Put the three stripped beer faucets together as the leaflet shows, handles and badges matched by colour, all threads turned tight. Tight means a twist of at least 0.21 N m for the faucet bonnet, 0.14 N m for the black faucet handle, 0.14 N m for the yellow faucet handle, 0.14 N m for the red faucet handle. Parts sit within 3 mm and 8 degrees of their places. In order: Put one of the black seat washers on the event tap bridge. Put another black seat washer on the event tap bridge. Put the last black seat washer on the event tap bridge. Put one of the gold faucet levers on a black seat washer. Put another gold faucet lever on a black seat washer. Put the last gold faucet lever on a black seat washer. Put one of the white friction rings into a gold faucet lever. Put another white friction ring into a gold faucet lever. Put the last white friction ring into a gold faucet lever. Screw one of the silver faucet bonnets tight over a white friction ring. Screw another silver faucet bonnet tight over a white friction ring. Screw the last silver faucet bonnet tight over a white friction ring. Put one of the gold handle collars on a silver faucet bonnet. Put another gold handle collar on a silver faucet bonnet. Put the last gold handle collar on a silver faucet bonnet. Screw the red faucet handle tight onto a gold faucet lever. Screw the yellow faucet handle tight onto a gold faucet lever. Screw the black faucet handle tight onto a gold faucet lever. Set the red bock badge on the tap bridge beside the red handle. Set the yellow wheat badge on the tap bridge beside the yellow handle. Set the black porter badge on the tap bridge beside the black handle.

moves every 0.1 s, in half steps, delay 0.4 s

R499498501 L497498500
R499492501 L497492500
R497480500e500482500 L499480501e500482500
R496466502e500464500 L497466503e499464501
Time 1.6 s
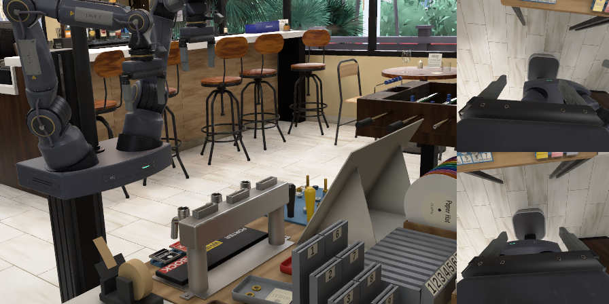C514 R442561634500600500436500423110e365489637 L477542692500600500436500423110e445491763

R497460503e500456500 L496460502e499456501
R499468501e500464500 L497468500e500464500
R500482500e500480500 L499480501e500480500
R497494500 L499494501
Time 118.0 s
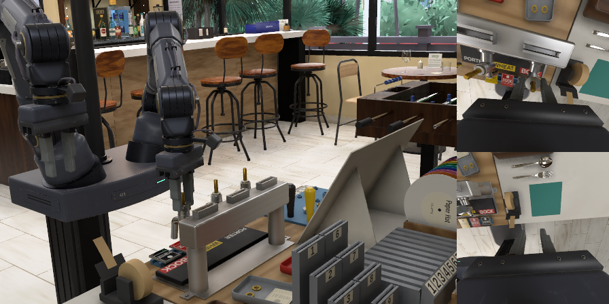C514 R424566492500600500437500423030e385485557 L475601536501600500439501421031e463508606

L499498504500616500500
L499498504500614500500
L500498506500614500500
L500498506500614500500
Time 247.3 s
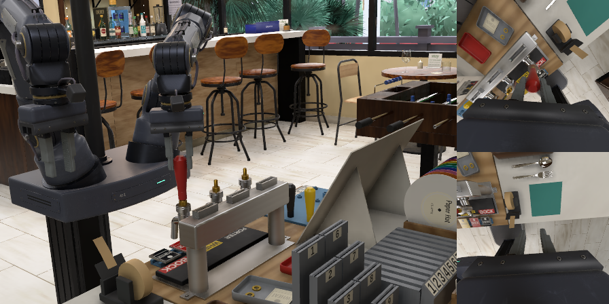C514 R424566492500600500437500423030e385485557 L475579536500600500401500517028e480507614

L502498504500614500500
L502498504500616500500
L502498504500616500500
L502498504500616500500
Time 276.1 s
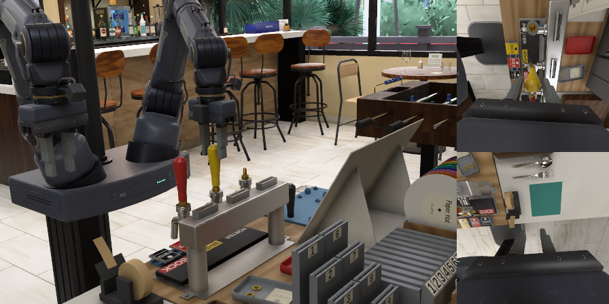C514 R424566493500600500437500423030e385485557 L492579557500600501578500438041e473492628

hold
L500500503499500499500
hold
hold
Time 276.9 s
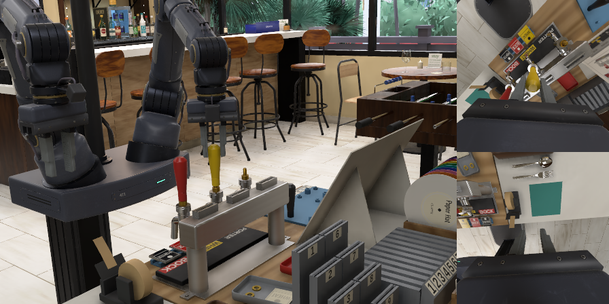C514 R424566493500600500437500423030e385485557 L492578557500600500600500507028e468491626

L500500503499616499500
L500500503499616499500
L500500503500614500500
L500500503499614501500
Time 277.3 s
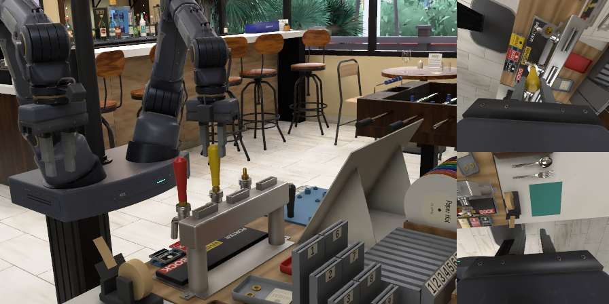C514 R424566493500600500437500423030e385485557 L492578557500600501587500451028e472492628

L500500503499614501500
L500500503500616500500
L500500503500614500500
L500500503499614501500e536514508
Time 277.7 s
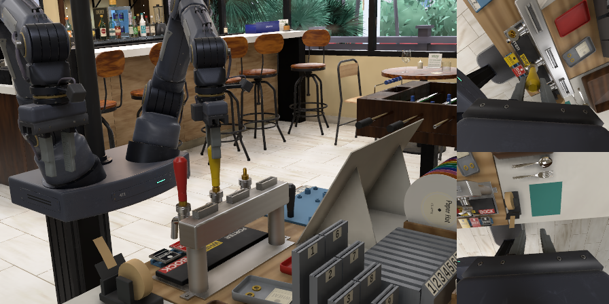C514 R424566493500600500437500423030e385485557 L492579557501600501518501402028e478493630

L500500503499616501500
L500500503500616500500
L500500503500616500500
L500500503499618501500
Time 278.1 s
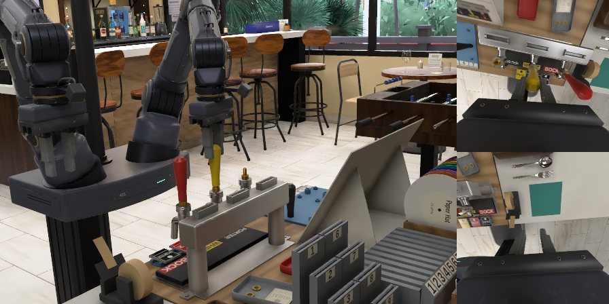C514 R424566493500600500437500423030e385485557 L492579557500600500436501423028e485495631

L500500503500614500500
L500500503500614500500
L500500503500614500500e533524502
L500500503500618500500
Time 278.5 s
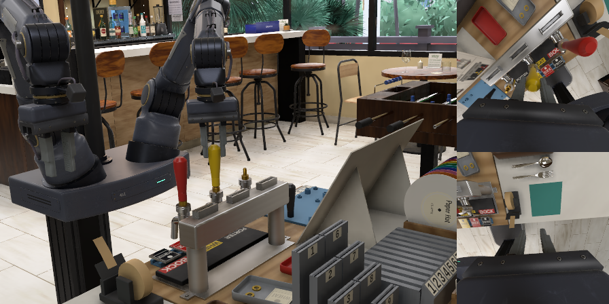C514 R424566493500600500437500423030e385485557 L492579557500600500400500500028e491498633

L500500503500616500500
L499500504500616500500
L499500504500614500500
L499500504501614501500
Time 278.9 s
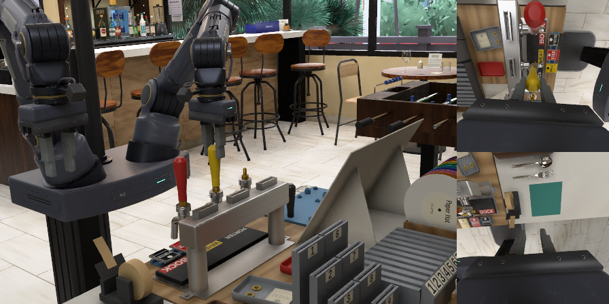C514 R424566493500600500437500423030e385485557 L492579557500600500444500583028e499503634

L499500504501618501500
L499500504500610500513
L499500504500568500500
hold
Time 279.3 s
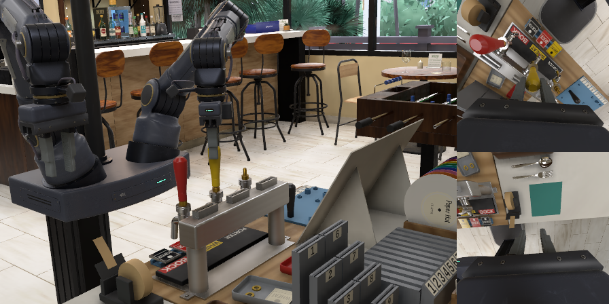C514 R424566493500600500437500423030e385485557 L492579557500600500517500599028e503506634

hold
L500498503500500500500
hold
hold
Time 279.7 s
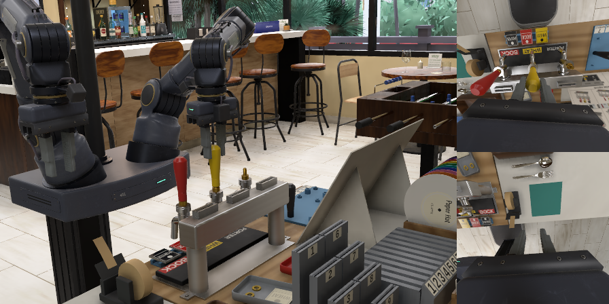C514 R424566493500600500437500423030e385485557 L492579557500600500579500561036e506510634

L499498501500450500500e496498499
L499498501500402500500
L500498503500386500500
L500498503500384500500
L499498504500386500500
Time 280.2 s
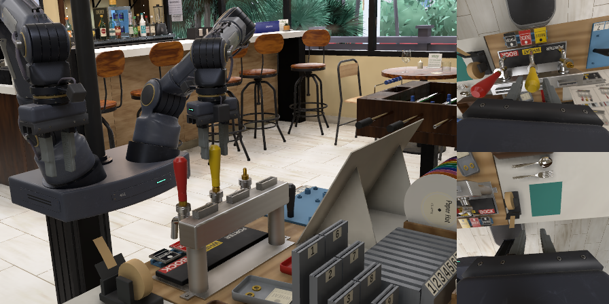C514 R424566493500600500437500423030e385485557 L492579557500600500579500561041e506510634

L499498501500386500500
L500500503500386500500
L500498503500386500500
L500498503500384500500e480486498
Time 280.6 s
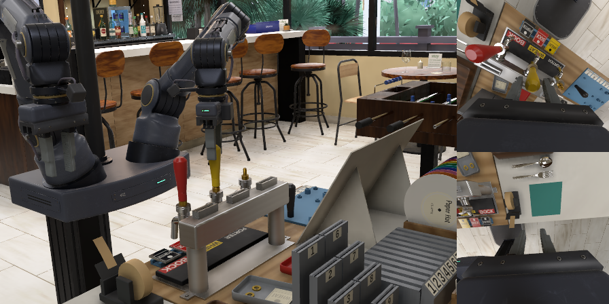C514 R424566493500600500437500423030e385485557 L492579557500600500511500599041e502506634

L499498501500384500500
L500498503500386500500
L500498503500384500500
L499498504500384500500
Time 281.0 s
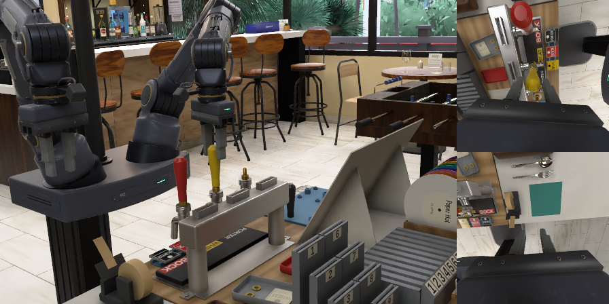C514 R424566493500600500437500423030e385485557 L492579557500600500431500573041e497501634

L499498504500386500500
L500498503500384500500
L500498503500384500500
L499498501500384500500
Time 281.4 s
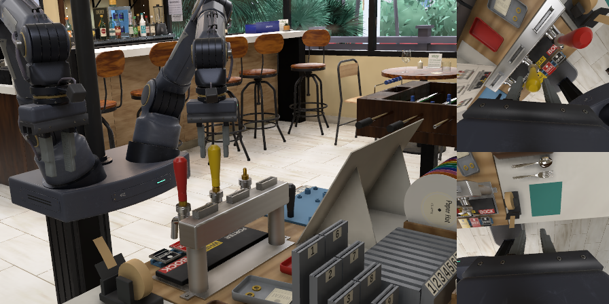C514 R424566493500600500437500423030e385485557 L492579557500600500400500494041e491498633

L500500503500386500500
L500500503500386500500e477492493
L499498504500384500500
L499498504500384500500
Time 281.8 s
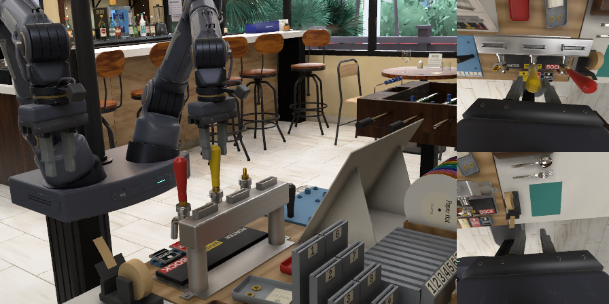C514 R424566493500600500437500423030e385485557 L492579557500600500441500419041e485495631

L500498503499386499500
L500498503499386499500
L500500503500386500500
L500500503500384500500
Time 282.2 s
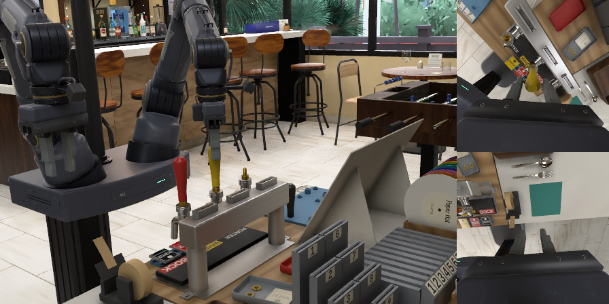C514 R424566493500600500437500423030e385485557 L492579557500600500524501403041e479493630

L500498503500394500460
L497498503500436500500
L499498504500478500500
hold
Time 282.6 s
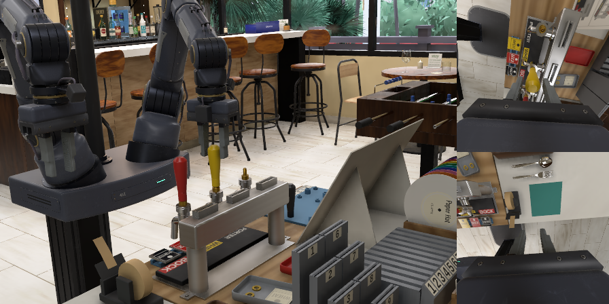C514 R424566493500600500437500423030e385485557 L492579557500600500590500457041e471492627

hold
L500498503
hold
hold
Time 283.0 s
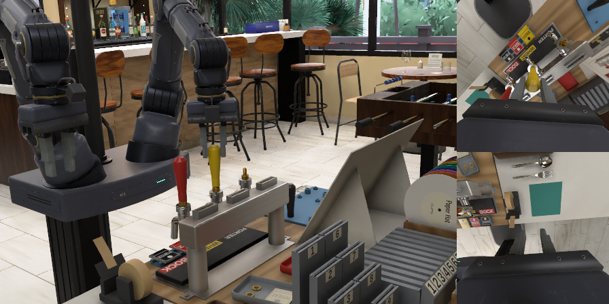C514 R424566493500600500437500423030e385485557 L492579557500600500600500507028e467491626

L500498503500550500500e522502506
L500500503500598500500
L500500503499614501500
L500500503500616500500
L500500503500614500500
L500500503499616501500
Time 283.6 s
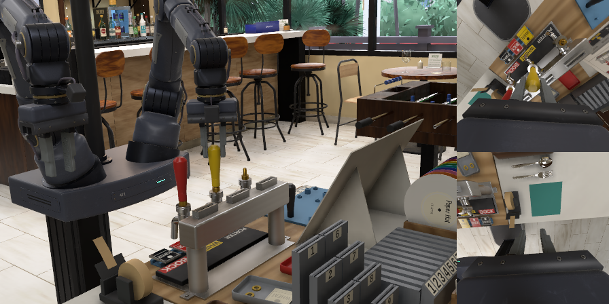C514 R424566493500600500437500423030e385485557 L492579557500600501600500491028e469491626

L500500503499616501500
L500500503500614500500
L500500503500616500500
L500500503500616500500
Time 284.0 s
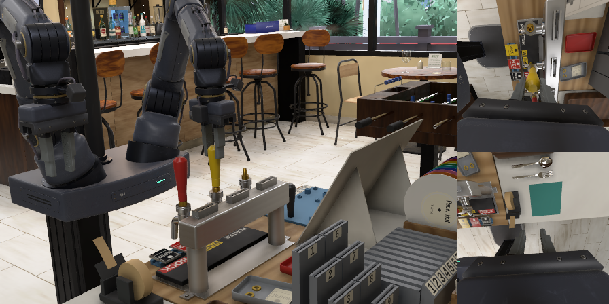C514 R424566493500600500437500423030e385485557 L492579557500600501549500413028e477493629

L500500503500614500500
L500500503500616500500e536516508
L500500503500614500500
L500498503500614500500
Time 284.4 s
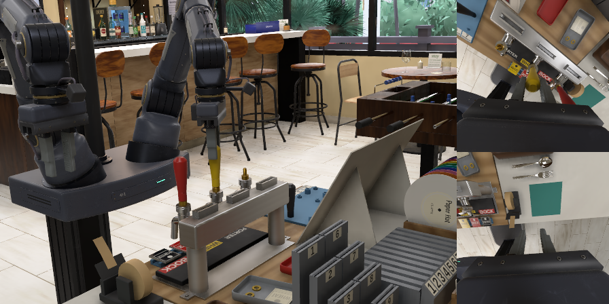C514 R424566493500600500437500423030e385485557 L492579557500600500474500403028e482494630

L500500503500616500500
L500500503500616500500
L500498503500616500500
L500498503500612500500
